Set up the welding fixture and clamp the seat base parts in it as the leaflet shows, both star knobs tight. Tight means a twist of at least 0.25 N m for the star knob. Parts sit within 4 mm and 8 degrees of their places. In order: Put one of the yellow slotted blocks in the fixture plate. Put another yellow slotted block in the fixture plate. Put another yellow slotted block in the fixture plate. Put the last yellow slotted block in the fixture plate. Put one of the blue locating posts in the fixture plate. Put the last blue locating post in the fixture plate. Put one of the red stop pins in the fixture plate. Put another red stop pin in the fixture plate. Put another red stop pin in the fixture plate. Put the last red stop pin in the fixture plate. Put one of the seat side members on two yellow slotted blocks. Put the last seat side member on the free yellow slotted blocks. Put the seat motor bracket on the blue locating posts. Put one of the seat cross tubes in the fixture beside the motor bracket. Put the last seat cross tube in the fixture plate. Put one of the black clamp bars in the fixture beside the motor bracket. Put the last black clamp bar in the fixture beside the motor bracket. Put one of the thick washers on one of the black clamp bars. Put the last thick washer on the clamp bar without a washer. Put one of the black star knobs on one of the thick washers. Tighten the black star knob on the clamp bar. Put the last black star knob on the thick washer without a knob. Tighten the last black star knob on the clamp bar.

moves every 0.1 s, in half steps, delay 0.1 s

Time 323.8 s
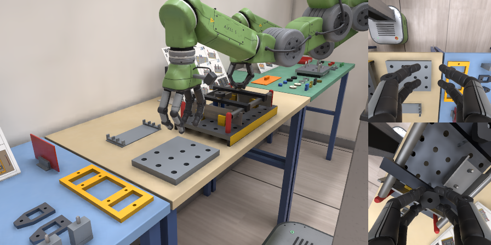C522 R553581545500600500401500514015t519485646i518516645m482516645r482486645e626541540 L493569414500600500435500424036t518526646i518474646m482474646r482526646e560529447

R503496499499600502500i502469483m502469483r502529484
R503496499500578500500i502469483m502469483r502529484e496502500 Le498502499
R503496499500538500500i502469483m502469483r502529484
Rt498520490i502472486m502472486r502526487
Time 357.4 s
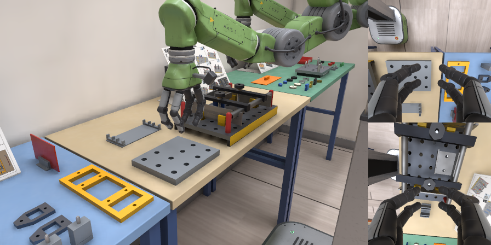C522 R553558546500600501414500550036t519474647i518526646m482526646r482474646e625524540 L493569414500600500435500424036t518526646i518474646m482474646r482526646e559529447

R503488497
hold
hold
hold
hold
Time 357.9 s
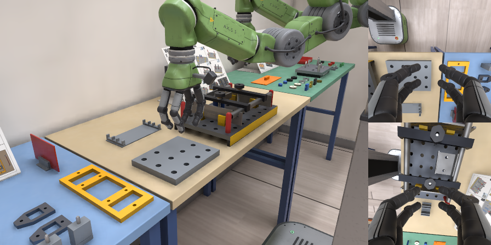C522 R553556545500600501414500550036t519474647i518526646m482526646r482474646e625521540 L493569414500600500435500424036t518526646i518474646m482474646r482526646e559529447

hold
R502500501
R502502501
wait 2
R504498500
hold
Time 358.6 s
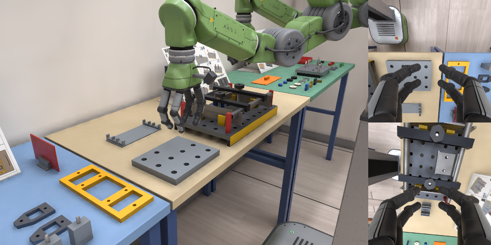C522 R553556545500600501414500550036t519474647i518526646m482526646r482474646e625521540 L493569414500600500435500424036t518526646i518474646m482474646r482526646e559529447

hold
hold
hold
hold
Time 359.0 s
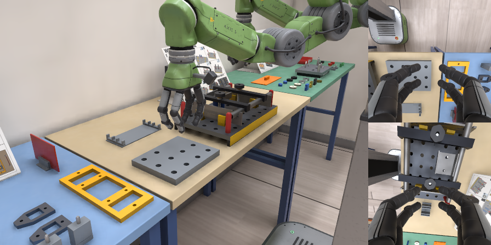C522 R553556545500600501414500550036t519474647i518526646m482526646r482474646e625521540 L493569414500600500435500424036t518526646i518474646m482474646r482526646e559529447

hold
hold
hold
hold
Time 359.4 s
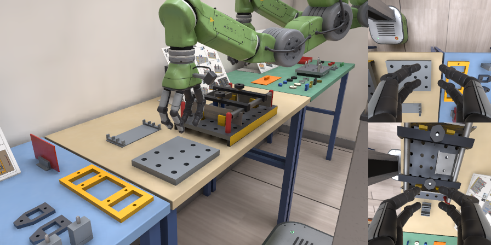C522 R553556545500600501414500550036t519474647i518526646m482526646r482474646e625521540 L493569414500600500435500424036t518526646i518474646m482474646r482526646e559529447

done
